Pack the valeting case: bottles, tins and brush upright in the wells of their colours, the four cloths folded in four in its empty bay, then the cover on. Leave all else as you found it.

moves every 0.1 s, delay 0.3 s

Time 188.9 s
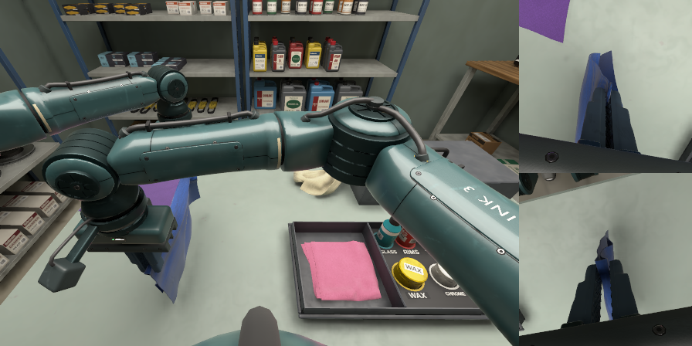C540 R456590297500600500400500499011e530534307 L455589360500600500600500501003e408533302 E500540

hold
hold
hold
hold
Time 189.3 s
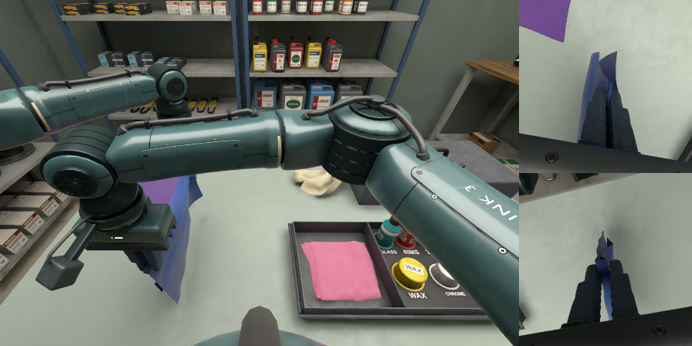C540 R456590297500600500400500499011e530534307 L455589360500600500600500501003e408533302 E500540

L500499501
hold
hold
L500500500
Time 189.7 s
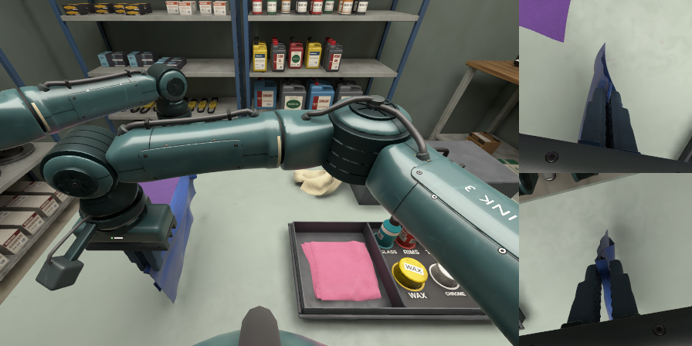C540 R456590297500600500400500499011e530534307 L455589360500600500600500501003e408533302 E500540

hold
hold
hold
hold
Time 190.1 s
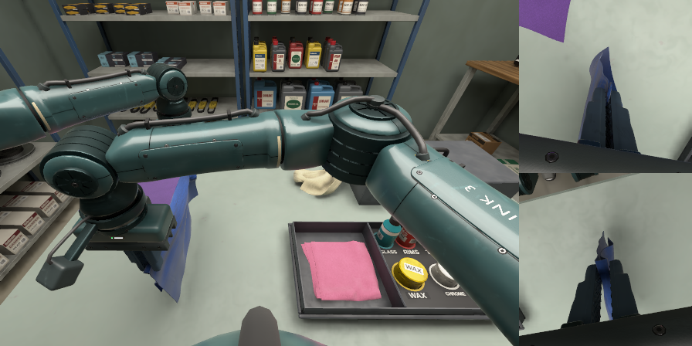C540 R456590297500600500400500499011e530534307 L455589360500600500600500501003e408533302 E500540

hold
hold
hold
R503505500 L503505500
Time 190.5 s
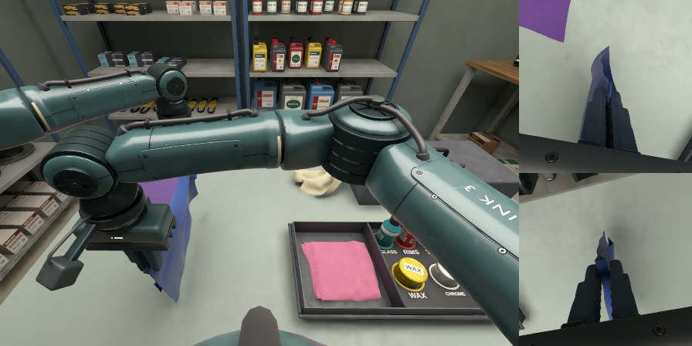C540 R456590297500600500400500499011e530534307 L455589360500600500600500501003e408533302 E500540

R506510500 L507510500
R510514500 L512515501
R513516500 L514517501501501500500
R516517500 L515517501e510504505
R517518500 L517517500
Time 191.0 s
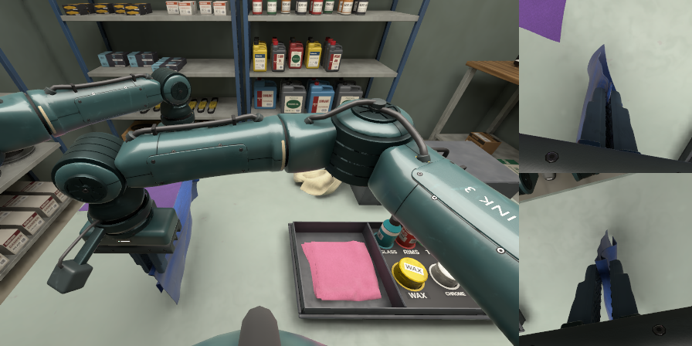C540 R458594297500600500400500499011e532536308 L458592360500600499600500501003e410535303 E500540

R519517499 L518517500
R519517499e516505505 L519518500
R518517500e516503504 L519517501
R519517500 L519517500
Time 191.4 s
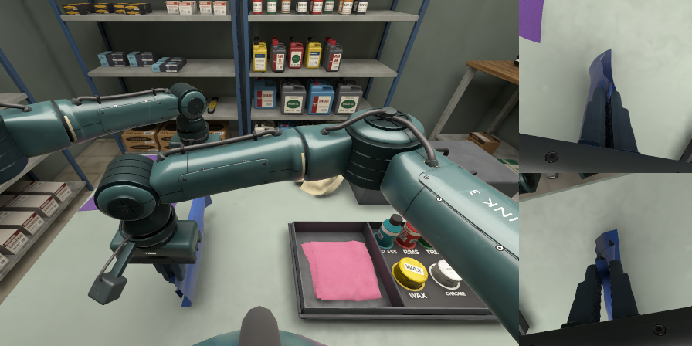C540 R466601297500600500400500499011e539539310 L465600361500600500600500500003e414537306 E500540

R519516500 L518516500
R518516500 L518516500
R518517500 L518517501
R519517500 L519517501
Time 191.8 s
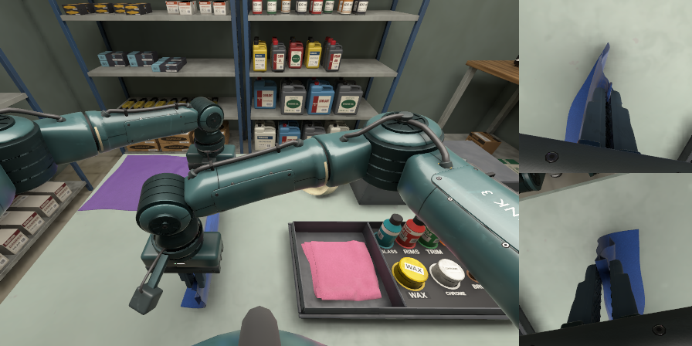C540 R474609297500600500400500499011e547541311 L473607361500600500600500500003e421541308 E500540

R519517500 L519517500
R519517499 L519516500
R518517499 L519517500
R518517500 L518517501e520507502
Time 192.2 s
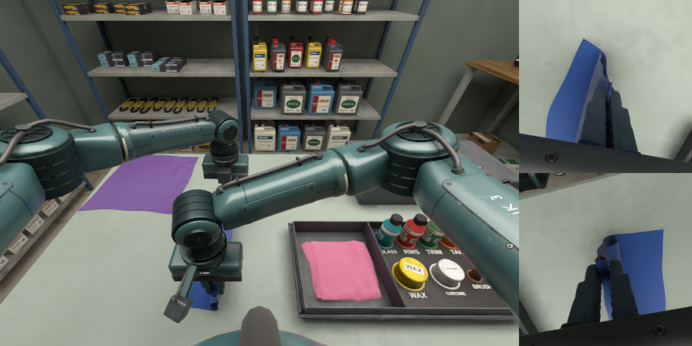C540 R482616298500600500400500499011e554545312 L481614361500600500600500501003e428546310 E500540

R519516500 L518517501
R519516500 L519516500
R519517499 L519517500
R518517500 L518516501
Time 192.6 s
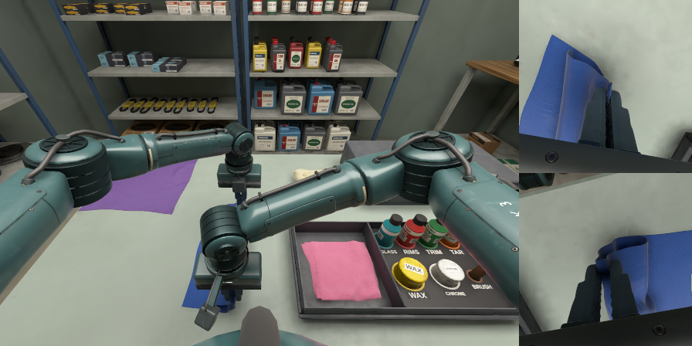C540 R490624298500600500400500499011e561549312 L489622361500600500600500501003e437550310 E500540

R517516500 L517515501
R516514500 L516514500
R514511500e510501498 L514511500
R511508500 L511508500
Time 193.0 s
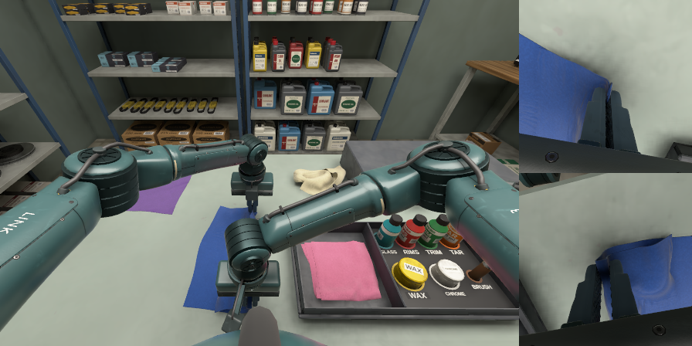C540 R498631297500600500400500499011e568552311 L497629361500600500600500501003e446555310 E500540

R509505500 L509505501
R508503500500501500500 L508504500
R505502500 L506502500
hold
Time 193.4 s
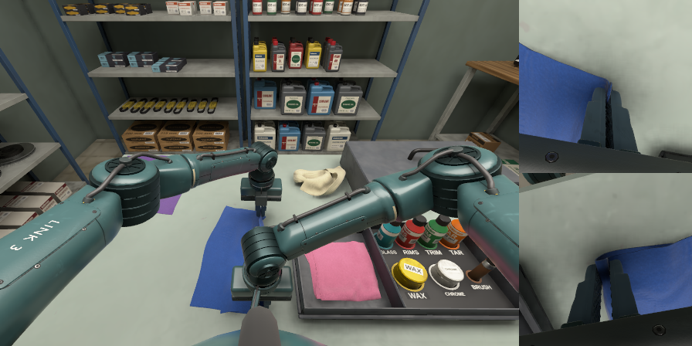C540 R503635298500600500400500499011e572553310 L502634361500600500600500501003e453558309 E500540

hold
hold
R500500500500500500515 L500500501501500500523
hold
hold
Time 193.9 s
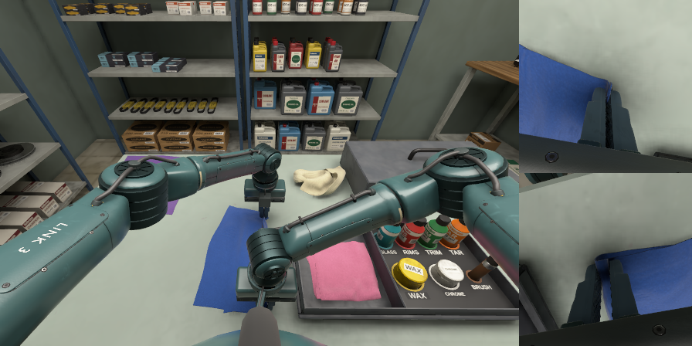C540 R504636298500600500400500500011e573553310 L504634361500600500600500501003e455558308 E500540

hold
hold
hold
hold
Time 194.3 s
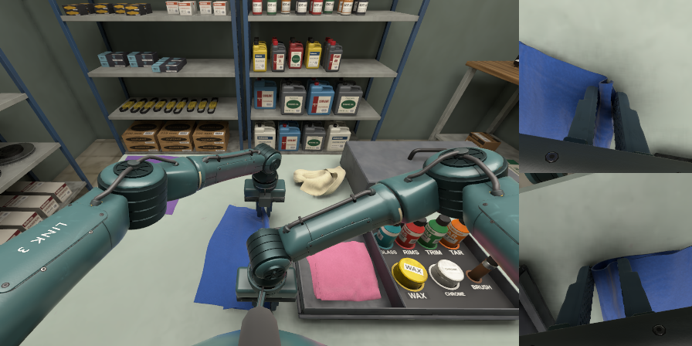C540 R504636298500600500400500500026e573553310 L504634361500600501600500501026e454558309 E500540

hold
R501493500 L500493500
R500487500 L499486500
R498482500 L498482500
R496482501500500500503 L497483499499499500500
R490487502 L495487500499494500500
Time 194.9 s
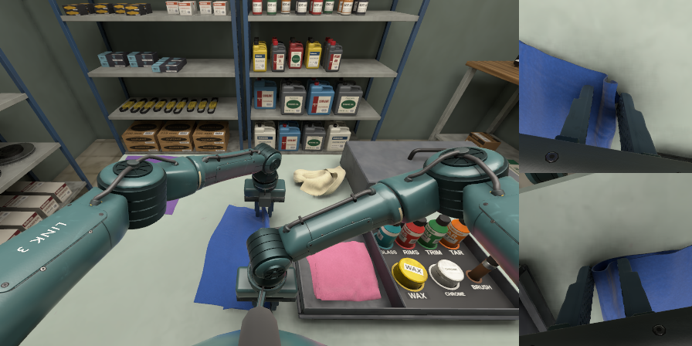C540 R504634298500600500400500500026e574552310 L504632361500600501600500501026e453557309 E500540

R484493502500501500503 L494494501500489500503
R480498503500502500500 L492498501500486500500e492495501
R479500503500503500503 L489499501500485500500
R479500503e478501502 L488500501500484500500
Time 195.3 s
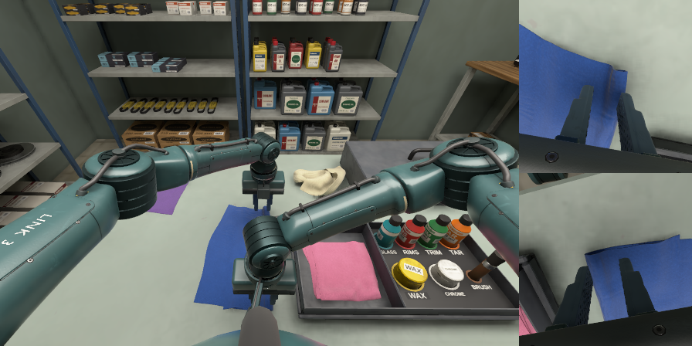C540 R501627298500600500400500500032e570549311 L502626361500600500600500507026e449554310 E500540

R480500504500502500500e480498502 L489500500500484500504
R480501504500502500500 L488501501500484500500
R480501503500502500505 L488501501500483500500
R479500503 L488500501500483500500
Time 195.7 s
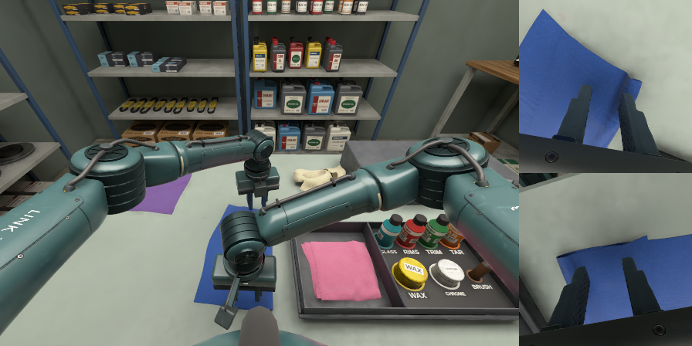C540 R492627299500600500400500503035e562549312 L498625362500600500596500529033e445552310 E500540

R479500503500502500503 L488500501500484500504
R480501503 L488501501500484500500
R480501504500502501503 L488501501500484500500
R480502504500502501500 L488500501500484500500e490496499
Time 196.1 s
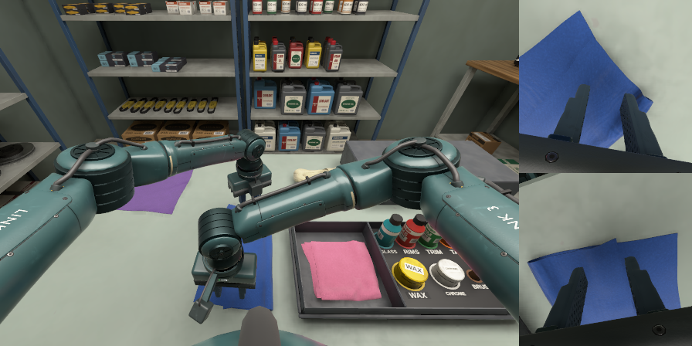C540 R483627301501600500400501506043e553551311 L493625362499600500585501552037e441552310 E500540

R482503503500502500500 L488500501500484500504
R488507502 L488500501500484500500
R495510501 L488501501500484500500
R499507500 L488500501500483500500
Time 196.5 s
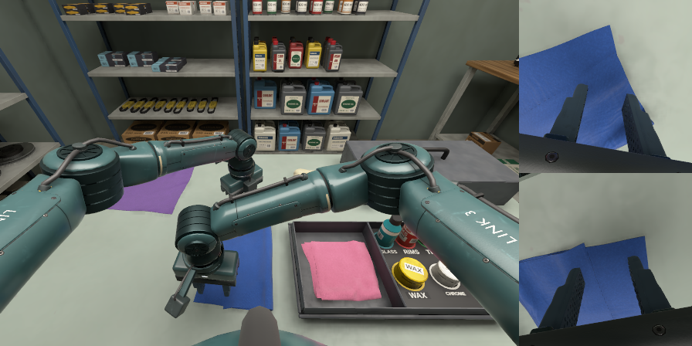C540 R475628302500600500400500509046e546553310 L487625362499600500570501572041e437552310 E500540

L488500501501483500504
L488500501501484500500
L489501501500485500500
L491502501500487500500
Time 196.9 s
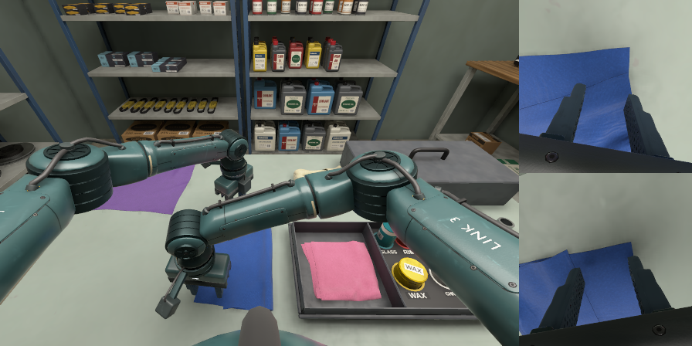C540 R472631303500600500400500510046e544555309 L482625363499600499550501587045e432552310 E500540

L494503500500489500500
L496507500e500500500
L497510500
L499507500500500500500
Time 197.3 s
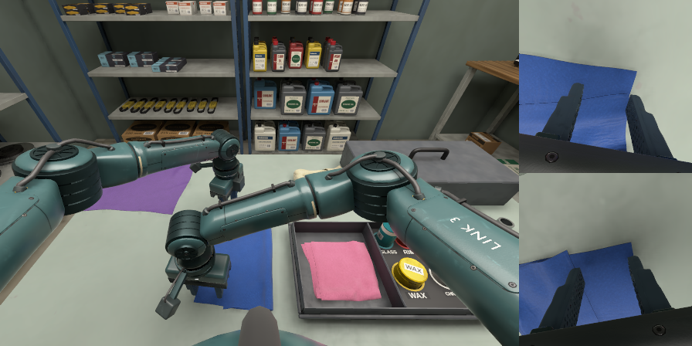C540 R472631303500600500400500510046e544555310 L478626363499600500530500595045e429552309 E500540

hold
hold
hold
R499505501 L500504502
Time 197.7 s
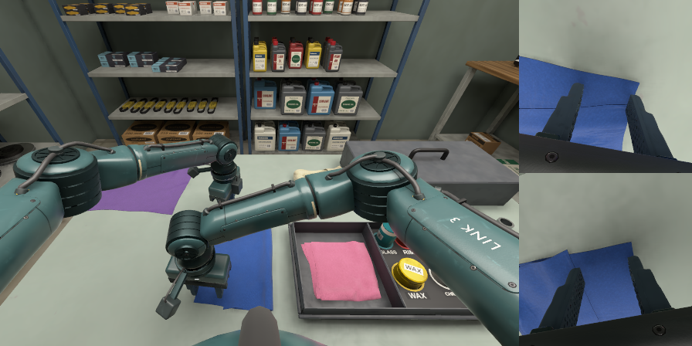C540 R472631303500600500400500510046e544555309 L477629363499600500527500596045e430553309 E500540

R498509502 L500508503500500499500
R498510501 L500510503
R499508500 L500508502
R499506501 L501507501
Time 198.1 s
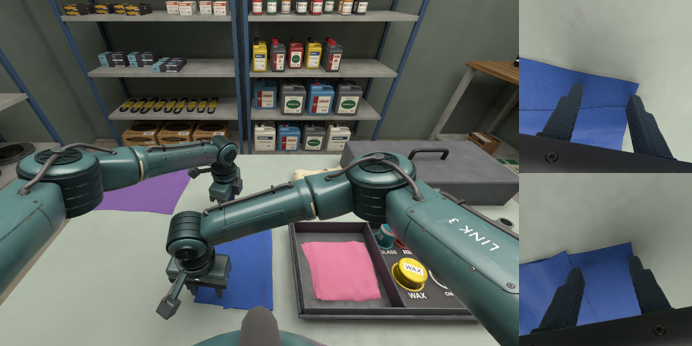C540 R472633303500600500400500510046e543556309 L477631364500600500527500596045e431554309 E500540

R500505501 L501505501
R500505500 L500505500
R500505500 L499504500
L499503500
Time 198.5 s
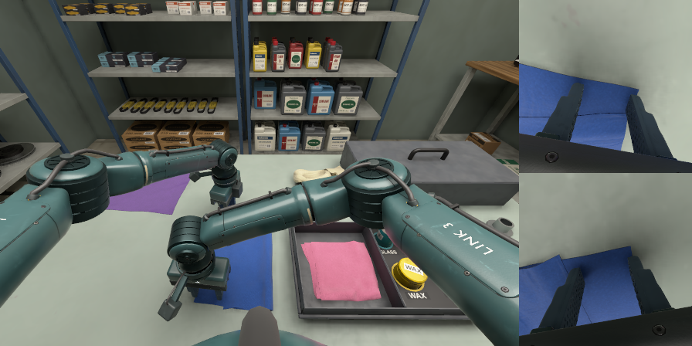C540 R472636303500600500400500509046e543558309 L477634364500600500527500596045e432556309 E500540

R500503500
R500503500500500501500
hold
hold
R500503500500500500493 L499502499500500500495
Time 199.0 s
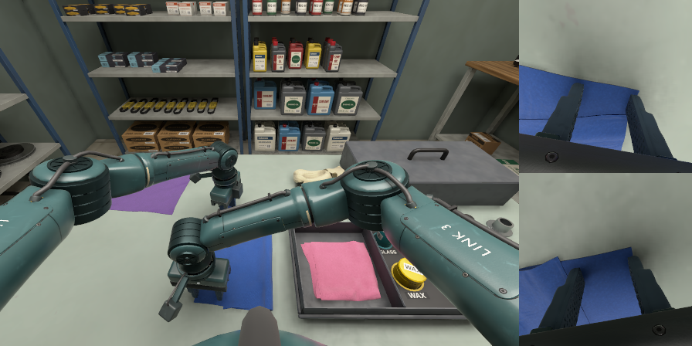C540 R472636304500600500400500509046e543558309 L477635365500600500527500596045e432557309 E500540

R500502500 L499502498
R500502500500500501493 L499502497500500500493
L499502497
R500502500500500500494 L499502497500500500495
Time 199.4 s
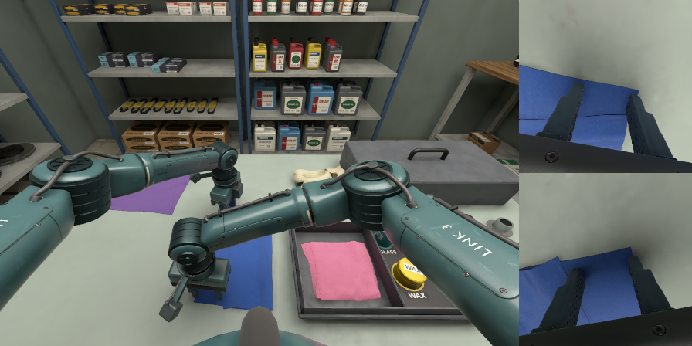C540 R472636303500600500400500509039e543558309 L477635364500600500527500596040e432557309 E500540

L499502497
R500502500500500500495 L499502497500500500495
L499502497
R500502500500500501495 L498502497500500500495
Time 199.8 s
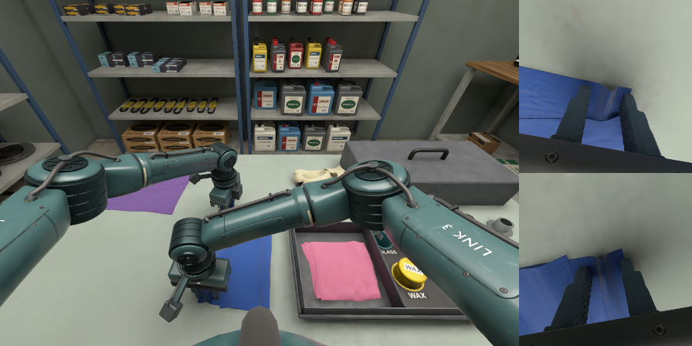C540 R472636303500600500400500509029e543558309 L477634363500600500527500596030e430556309 E500540

L498502497
R500502500500500500495 L498502498500500500494
L499502497
R500502500500500500495 L499502497500500500496
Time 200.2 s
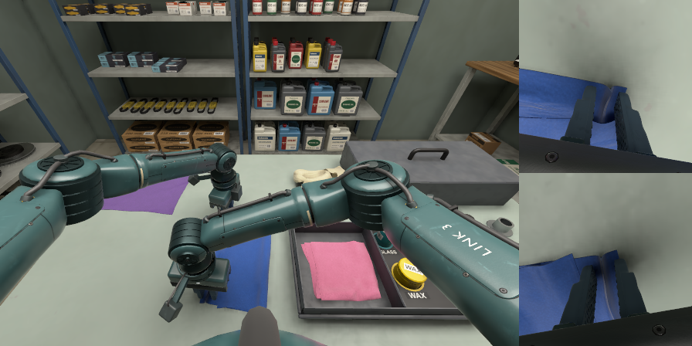C540 R472636304500600500400500509019e543558309 L476634362501600500527500596020e429556308 E500540

L499502497500500500495
R500502500500500500497 L499502497500500500497
L499502498499500500497
R500502499500500500497 L498502498
